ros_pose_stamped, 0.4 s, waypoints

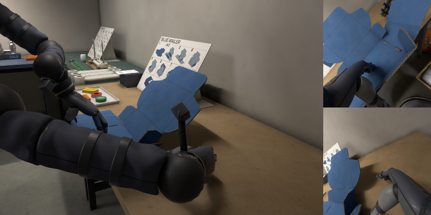R 530 -444 860, 2 91 -41, 99 -8 -14, 96, tips 17 -30 115, 22 100 126, 4 107 126, -13 107 121, -28 104 103. L 349 -175 826, -15 5 -99, -95 27 16, 96, tips 15 13 123, 21 -106 124, 4 -104 125, -13 -107 122, -28 -104 102. Base. Camera 248 -892 1170, 43 84 -34, 89 -45 1
right_pose: {position: {x: 0.5303, y: -0.4444, z: 0.8602}, orientation: {x: -0.642, y: -0.540, z: -0.359, w: 0.408}}
right_gripper: {position: 0.0960}
right_thumb: {thumb_x: 0.0167, thumb_y: -0.0297, thumb_z: 0.1150}
right_index: {index_x: 0.0215, index_y: 0.1002, index_z: 0.1260}
right_middle: {middle_x: 0.0039, middle_y: 0.1066, middle_z: 0.1255}
right_ring: {ring_x: -0.0128, ring_y: 0.1072, ring_z: 0.1212}
right_little: {little_x: -0.0280, little_y: 0.1039, little_z: 0.1025}
left_pose: {position: {x: 0.3488, y: -0.1748, z: 0.8264}, orientation: {x: 0.602, y: -0.795, z: -0.064, w: 0.045}}
left_gripper: {position: 0.0960}
left_thumb: {thumb_x: 0.0152, thumb_y: 0.0126, thumb_z: 0.1227}
left_index: {index_x: 0.0207, index_y: -0.1056, index_z: 0.1240}
left_middle: {middle_x: 0.0035, middle_y: -0.1044, middle_z: 0.1255}
left_ring: {ring_x: -0.0126, ring_y: -0.1070, ring_z: 0.1219}
left_little: {little_x: -0.0284, little_y: -0.1042, little_z: 0.1020}
base: {forward: 0.0000, left: 0.0000, turn_left: 0.000}

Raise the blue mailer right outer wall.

right_pose: {position: {x: 0.5309, y: -0.4425, z: 0.8586}, orientation: {x: -0.640, y: -0.541, z: -0.356, w: 0.413}}
right_thumb: {thumb_x: 0.0168, thumb_y: -0.0298, thumb_z: 0.1149}
right_index: {index_x: 0.0216, index_y: 0.1019, index_z: 0.1254}
right_middle: {middle_x: 0.0038, middle_y: 0.1063, middle_z: 0.1258}
right_ring: {ring_x: -0.0128, ring_y: 0.1070, ring_z: 0.1212}
right_little: {little_x: -0.0285, little_y: 0.1041, little_z: 0.1016}
left_pose: {position: {x: 0.3473, y: -0.1736, z: 0.8142}, orientation: {x: 0.597, y: -0.795, z: -0.086, w: 0.062}}
left_thumb: {thumb_x: 0.0151, thumb_y: 0.0122, thumb_z: 0.1229}
left_index: {index_x: 0.0206, index_y: -0.1056, index_z: 0.1237}
left_middle: {middle_x: 0.0080, middle_y: -0.1184, middle_z: 0.1235}
left_ring: {ring_x: -0.0125, ring_y: -0.1063, ring_z: 0.1220}
left_little: {little_x: -0.0285, little_y: -0.1042, little_z: 0.1020}
